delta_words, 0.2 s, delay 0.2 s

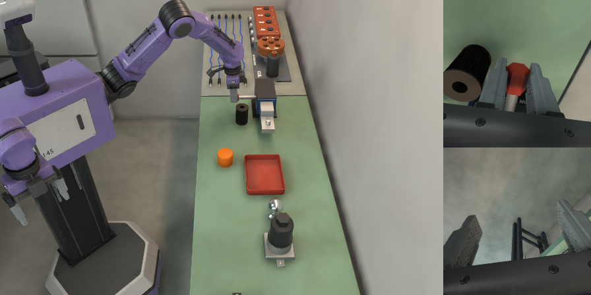R -424 737 579, 0 100 0, 71 0 71, 94. L 44 968 1316, 6 100 0, 0 0 100, 27. Base. Camera 1044, 0 69 72, 100 1 0

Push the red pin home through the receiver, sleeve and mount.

R right 0 L right 15 up 1 tipaway 0 close 27 B500500500
